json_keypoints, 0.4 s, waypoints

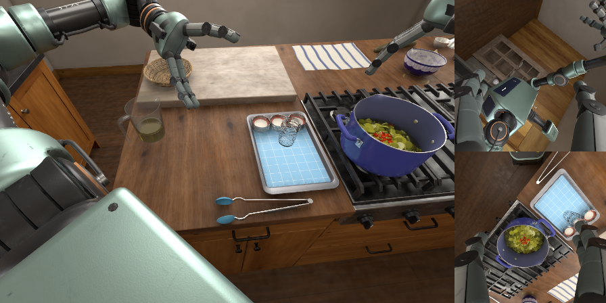R 625 11 410, 0 0 -100, 0 100 0, 126, tips 0 -75 146, 12 74 147, -12 74 147. L 398 323 413, -9 -95 -29, 53 -30 79, 126, tips 0 75 145, 12 -74 147, -12 -74 147. Camera 115 52 644, 50 40 -77, 63 -78 0
{"right": {"points": [625.5, 11.4, 530.4, 625.2, -61.9, 410.6, 625.2, 84.2, 410.3], "thumb": [0.0, -74.9, 145.6], "index": [11.5, 73.6, 146.7], "middle": [-11.5, 73.6, 146.7]}, "left": {"points": [409.1, 437.5, 448.3, 436.8, 301.7, 471.1, 359.3, 345.0, 355.0], "thumb": [0.0, 75.1, 145.4], "index": [11.5, -74.1, 146.5], "middle": [-11.5, -74.1, 146.5]}}

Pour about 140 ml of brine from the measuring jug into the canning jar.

{"right": {"points": [624.7, 10.1, 530.5, 624.6, -63.1, 410.6, 624.5, 83.0, 410.4]}, "left": {"points": [414.2, 453.5, 409.8, 456.7, 345.1, 488.4, 358.0, 327.8, 382.1]}}
